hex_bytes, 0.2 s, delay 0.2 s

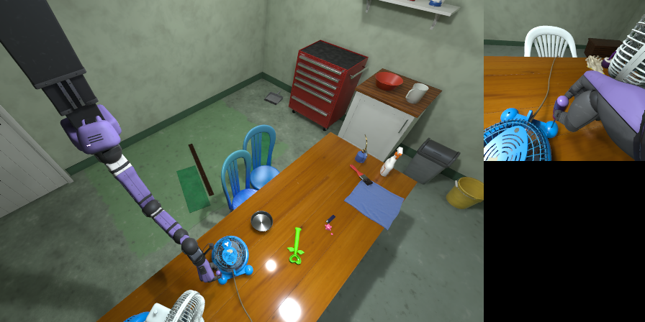R -129 1268 324, 42 89 17, 21 9 -97, 2, tips 16 31 121, 16 63 122, 7 32 70, -8 28 65, -17 31 56. Base. Camera 2238, 0 76 65, 100 0 0

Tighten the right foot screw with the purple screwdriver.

7FA7F47FF70380BA46FFF800800800800800800800800800800800800800800800800800800
